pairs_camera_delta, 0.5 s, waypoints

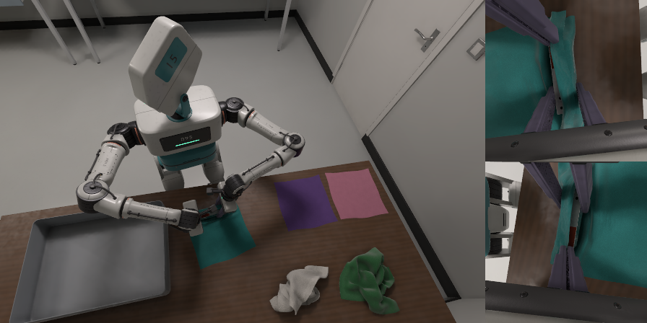R -197 241 1052, -6 18 98, 27 95 -16, 2. L -112 226 1105, -33 55 77, -29 -84 47, 38. Base. Camera 1888, 6 -51 -86

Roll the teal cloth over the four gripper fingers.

R: position x=+0 y=+0 z=+0 grip=-2 | L: position x=+0 y=+2 z=-1 rotation rx=-0.2 ry=+0.1 rz=+0.0 grip=-8 | base forward=+0 left=+0 turn_left=+0.0
